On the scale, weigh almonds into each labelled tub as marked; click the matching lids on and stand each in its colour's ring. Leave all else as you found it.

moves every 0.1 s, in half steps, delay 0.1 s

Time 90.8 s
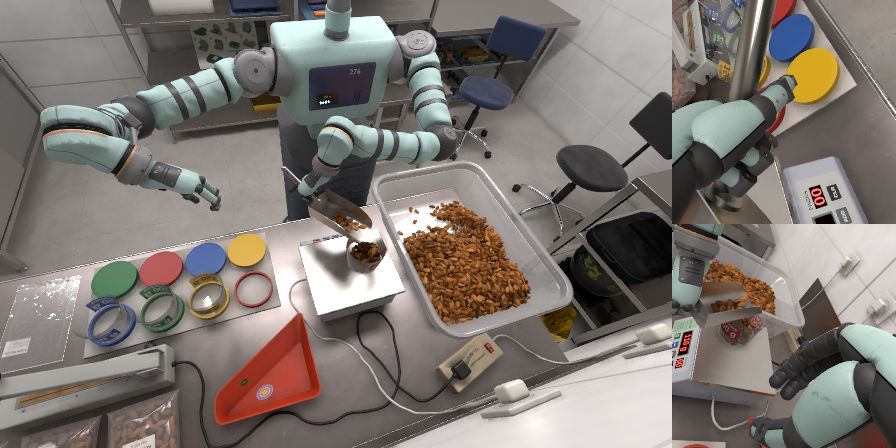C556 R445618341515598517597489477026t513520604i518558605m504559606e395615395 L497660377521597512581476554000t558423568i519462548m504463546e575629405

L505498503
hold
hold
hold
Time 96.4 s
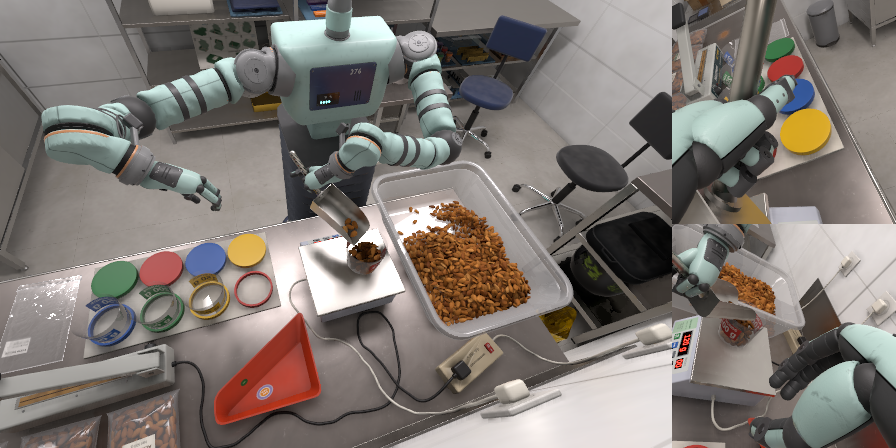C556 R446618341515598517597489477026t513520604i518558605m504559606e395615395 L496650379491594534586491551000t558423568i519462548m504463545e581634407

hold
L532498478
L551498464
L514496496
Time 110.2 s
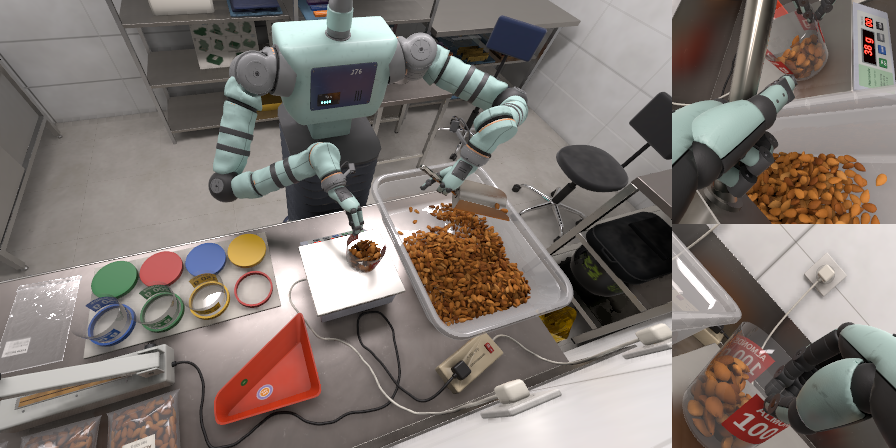C556 R523665359523587455540450423000t513539603i518550605m504553604e434667393 L579651382499598521554482582000t558423568i519462548m504463545e634626447

R496458500
R477458492500502500500
R453470482498506499500e464480495
R428484469498508499500e433472503
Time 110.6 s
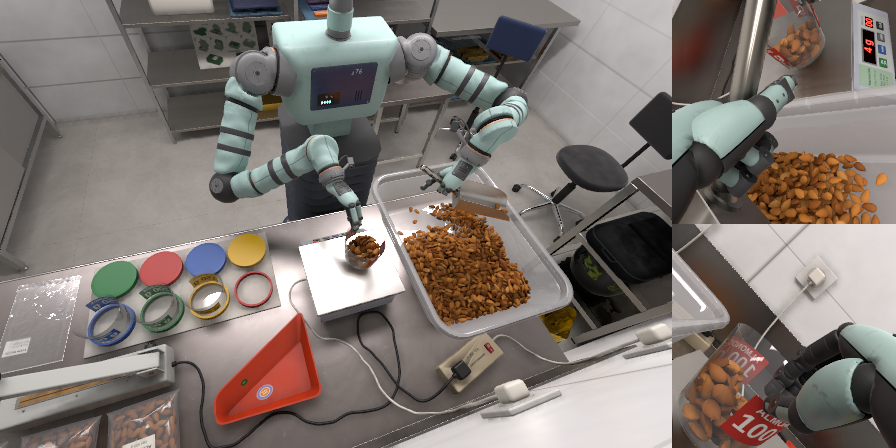C556 R522659358523587456539450423000t513539603i518549605m504553605e435666391 L580651381499598522554482582000t558423568i519462548m504463545e634626447

R410492461500510500500e414468513
R404496460500512500500e409464522
R403496464500514500500e412462528
R404496471498516499500e419464536
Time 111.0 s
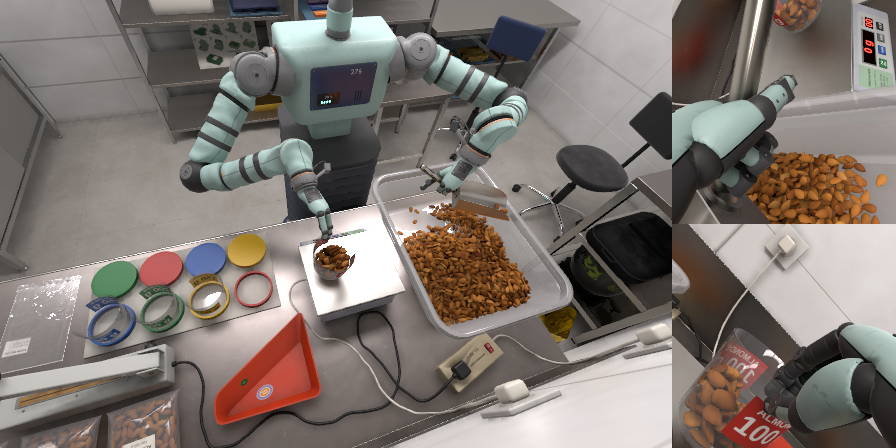C556 R501657349519587454532450420000t513539603i518549605m504553605e418659394 L579651381499598521554482582000t558423568i519462548m504463545e634626447

R404496480497518501500e426466542
R403496491499520502500e433468546
R401498499500524500500e436468552
R399498507500526500500e440468557
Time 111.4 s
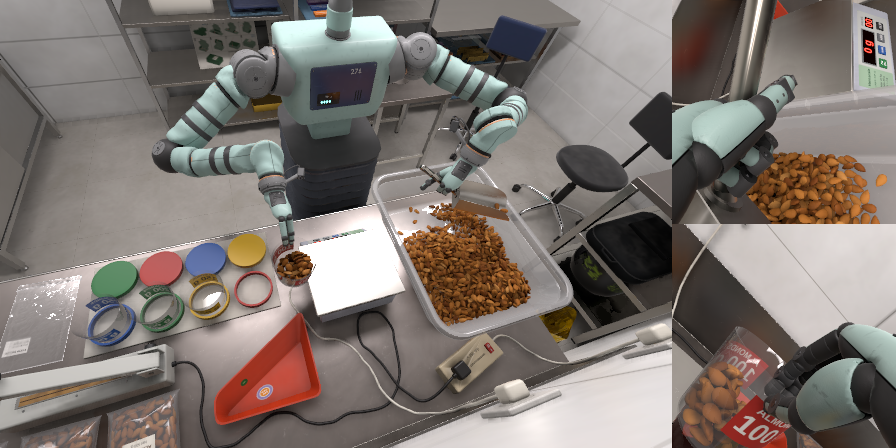C556 R482657345513586452523450417000t513539603i518549605m504553605e400651403 L579651381499598522554482582000t558423568i519462548m504463545e634626447

R400500513499526502500e446468559
R414512513499524502500e458476557
R434526510500520500500
R463550505
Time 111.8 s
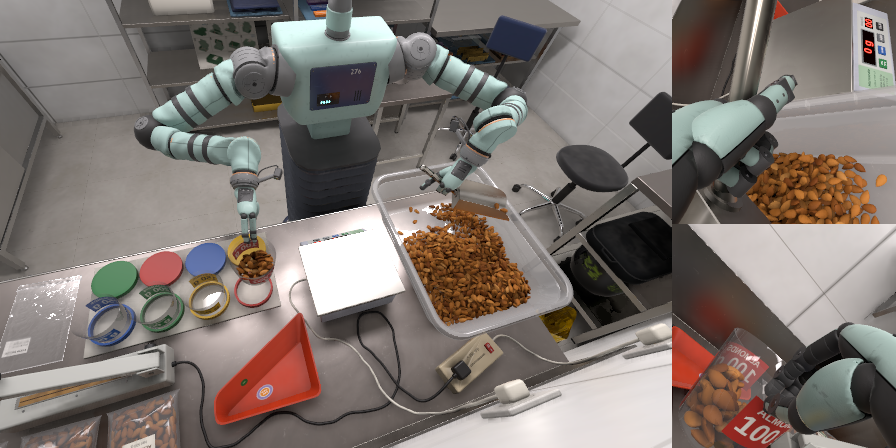C556 R459659347504587450506450414000t513539603i518549605m504553605e388643416 L579651382500598521554482582000t558423568i519462548m504463545e634626447

R487572502499504502500
R498580504497502501500t503514493m500494497e510540524
R501574503e510534519
R500544504
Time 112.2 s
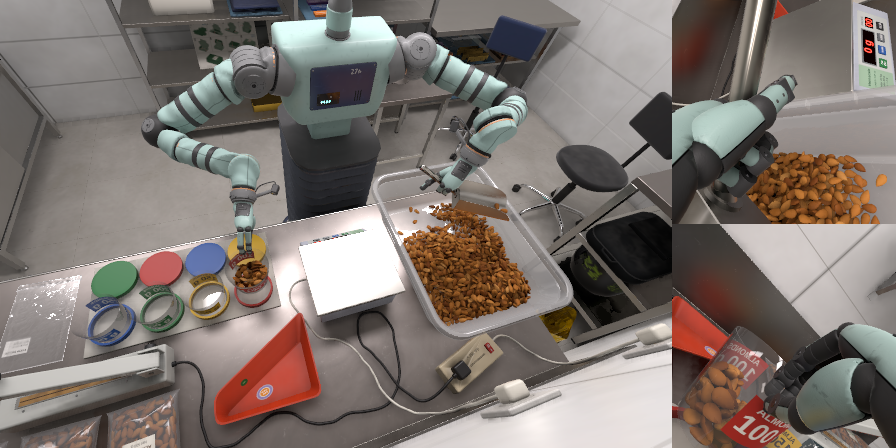C556 R456675347502586449503449414000t513539603i518549605m504553604e388649424 L579651381500598522554482582000t558423568i519462548m504463545e634626447

hold
R500498504
R501496503
hold
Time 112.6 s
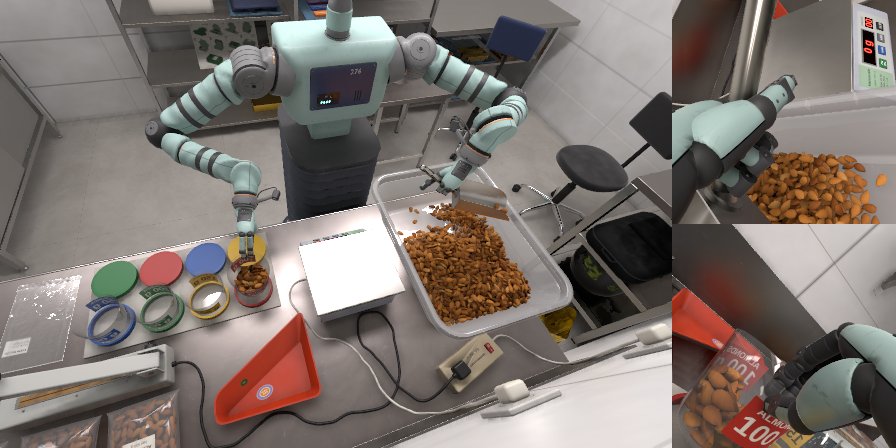C556 R456679347502586449503449414000t513539603i518549605m504553604e388651426 L579651382500598521554482582000t558423568i519462548m504463545e634626447

hold
hold
hold
hold
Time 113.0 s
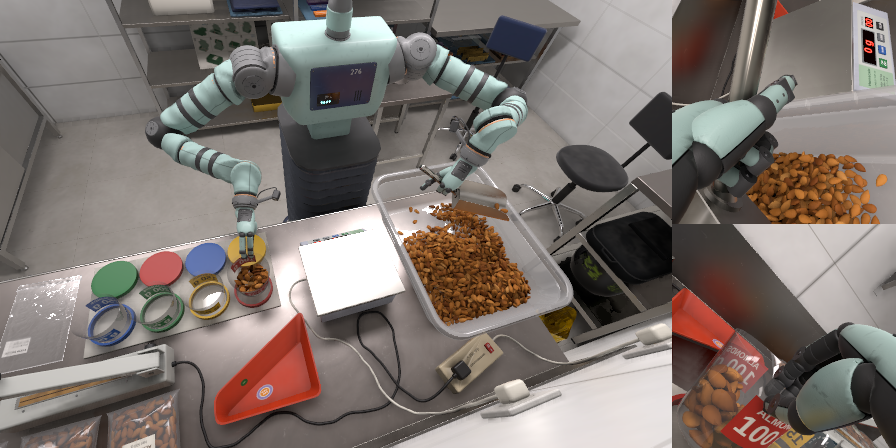C556 R456679347502586449503449414000t513539603i518549605m504552604e389651426 L579651381500598522554482582000t558423568i519462548m504463545e634626447

Rt503513494i499487494
R500500500
R498510495500500496500
R498520492501500494500
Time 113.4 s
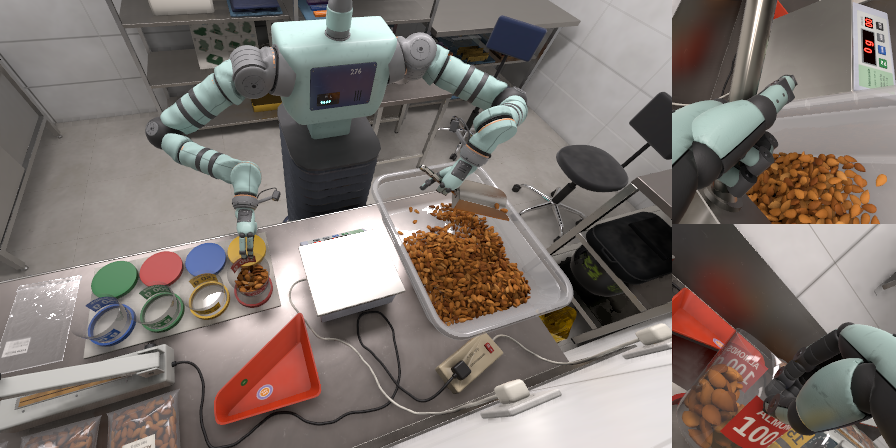C556 R456680347502586449503449414000t513539603i517549605m504552604e389651426 L579651381500598522554482582000t558423568i519462548m504463545e634626447

R498524495502500496500
R499522497501500498500
R499520502496500498500
R499518506494500499500
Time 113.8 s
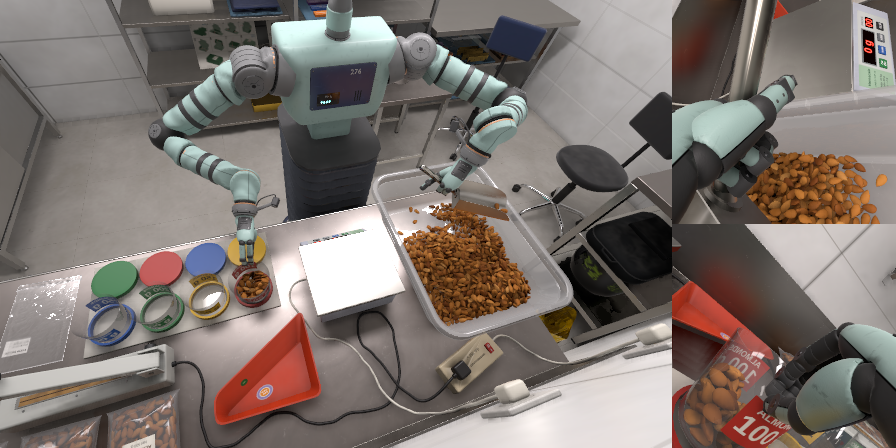C556 R456686345505587450502450413000t513539603i517549605m504552604e390653426 L579651381500598522554482582000t558423568i519462548m504463545e634626447

R500514509489500499500
R502510510487500500500
R500504509
hold
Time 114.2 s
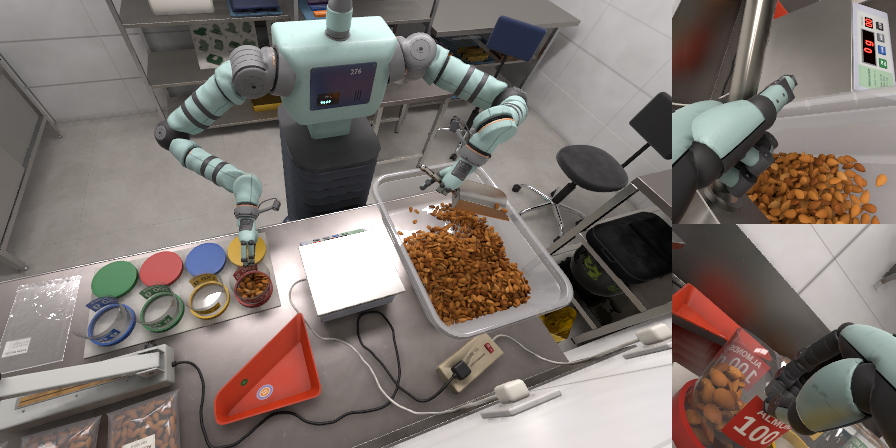C556 R456689346505583444501444417000t513539603i517549605m504552604e391657431 L579651382500598522554482582000t558423568i519462548m504463545e634626447

hold
hold
hold
R501498503t502511496i500489496m500495498
